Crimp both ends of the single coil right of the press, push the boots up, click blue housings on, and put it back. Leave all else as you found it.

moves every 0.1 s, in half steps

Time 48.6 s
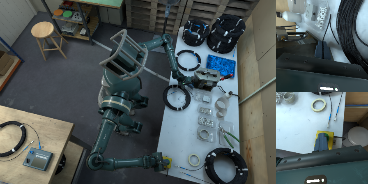C564 R550808270571571506508500400000e442740265 L618820418575564481438577515002e555758495

hold
hold
R500506500499500502530
R500498500
R501482502
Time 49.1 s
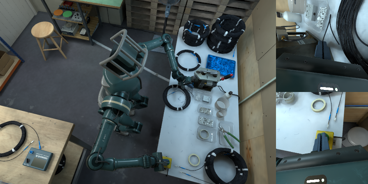C564 R550808270571570505508499400007e442740266 L618820418575564481438577515002e555758495

R500470508499496504500
R502468532496480507500
R505474559490460509500
R506484587483442513500 L500498500
R508492608475428515500 L500496500501500502500
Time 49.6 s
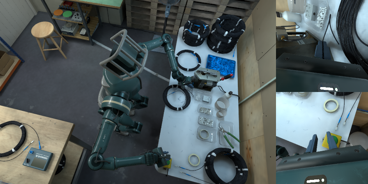C564 R550802282562576518534494406030e444741265 L618820418574564481438577515002e555758495

R508494616472422511500 L497492503
R508496616471420508500 L491490504
R507496614469420502500 L481488505
R508496610470422497500e581530495 L472486505500498500500
R511496605473424491500 L462486504500490508500
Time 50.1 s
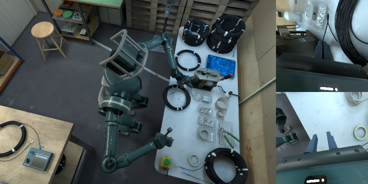C564 R552800312539586532588476458030e462751263 L614817419574565482437576515002e553757497

R515498606478424485500 L454486500501480518500
R524504605484426479500 L454488489502464532500e531484461
R534506607493424475500 L455492479501450545500e546484432
R544508606501424473500 L456492472499440552500e546490424
R548512605507424473500 L453492471494438555500e537494428
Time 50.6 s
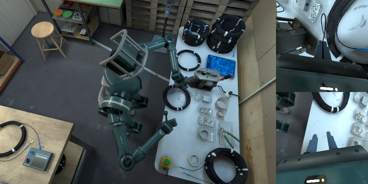C564 R558801338530585544588458521030e486759267 L603814417557582502418557493002e561754486

R551512607512424474500 L453492469486438555500
R550512605516424475500 L455492468479438553500
R548510603519426477500 L458494467472438551500
R545510600522428480500 L464494464465440548500
R543510594523430486500 L475500459458444546500
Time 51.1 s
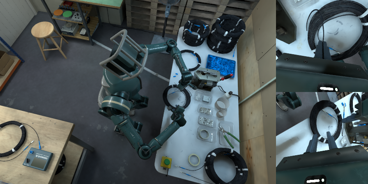C564 R572804368503570571540434564030e511771284 L590812407503600500426502433002e564757478

R539510587522434488500 L486504454450446546500
R530508569518450491500 L496506452443448542500
R520504544511468495500 L499506451439450535500
R511502520505484497500 L501506448437452529500e462548543
L502504452440454522500
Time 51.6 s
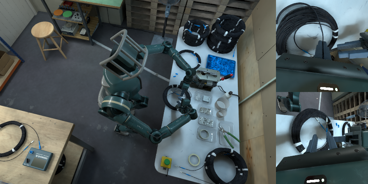C564 R579806384477560576509423563030e526774306 L589813394481582446473443423002e557769485

L501502465452464515500
L500502477467476509500
L499502488482488503500
hold
hold
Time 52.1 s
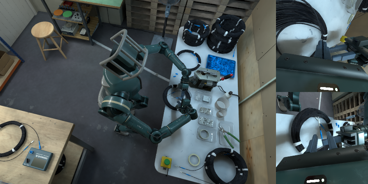C564 R579806384477560576509423563030e526774306 L589814388488564424492423437002e551775491

L500500500
R501502502500500500492
R499506504501502502500
R499514511
R501524518501504504500
R502530524
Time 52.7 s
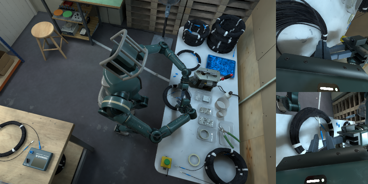C564 R579808386477560577511423563022e526776307 L589814388488564424492423437002e551775491

R503530526499504502500
R502524524
R502516516
R503510510
hold
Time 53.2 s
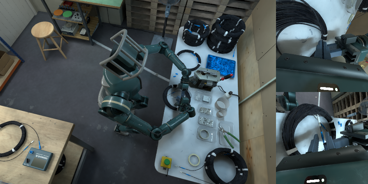C564 R580814391478560577514424563022e527778311 L589814388488564424492423437002e551775491

R501502502
hold
hold
R500500500500500500478
hold
hold
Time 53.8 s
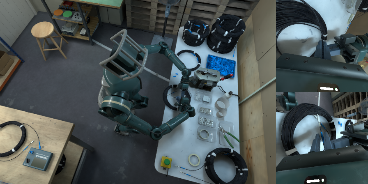C564 R580815392478560577514424563008e527778312 L589814388488564424492423437002e551775491

hold
hold
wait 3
R496500501
R490500501
R484500502
